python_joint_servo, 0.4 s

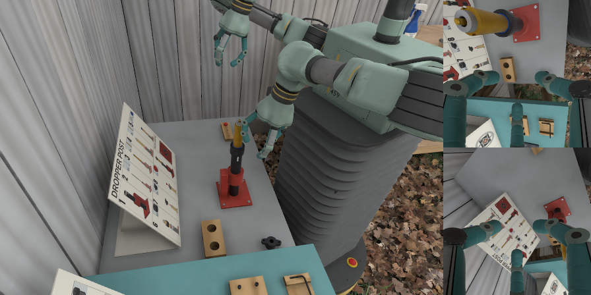R joints 113 63 -70 134 -127 143 101, 355 -301 410, 29 -8 -95, -9 99 -10, 50, tips 0 -33 146, 29 16 146, -29 16 146. L joints 116 18 -101 121 -110 86 -102, 414 2 305, 23 -11 -97, -97 -3 -23, 56, tips 0 36 147, 31 -18 147, -31 -18 147. Torso joints 337. Base. Camera 797 452 799, -38 -65 -66, -87 49 3
right.servo_j([1.970, 1.100, -1.220, 2.336, -2.219, 2.488, 1.770])
right.gripper.move(0.050)
right.move_thumb(0.000, -0.033, 0.146)
right.move_index(0.029, 0.016, 0.146)
right.move_middle(-0.029, 0.016, 0.146)
left.servo_j([2.019, 0.316, -1.756, 2.108, -1.919, 1.498, -1.774])
left.gripper.move(0.056)
left.move_thumb(0.000, 0.036, 0.147)
left.move_index(0.031, -0.018, 0.147)
left.move_middle(-0.031, -0.018, 0.147)
torso.move(0.337)
base.move(0.000, 0.000, 0.000)

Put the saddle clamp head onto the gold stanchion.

right.servo_j([1.970, 1.102, -1.221, 2.336, -2.220, 2.487, 1.768])
left.servo_j([1.900, 0.402, -1.970, 2.288, -2.227, 1.435, -1.667])
left.move_thumb(0.000, 0.037, 0.147)
left.move_index(0.032, -0.018, 0.147)
